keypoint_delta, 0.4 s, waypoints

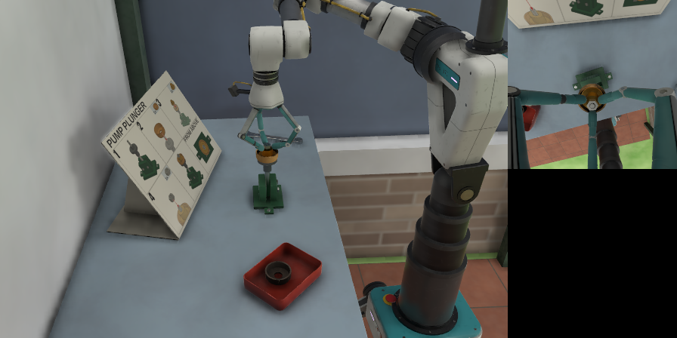R 16 664 1077, 0 100 0, 72 0 69, 24, tips 0 -18 168, 15 9 167, -16 10 168. Camera 1625, -1 55 84, 100 3 0

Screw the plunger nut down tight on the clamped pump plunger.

R500500500510500510490500491t500507500i494496500m504497500
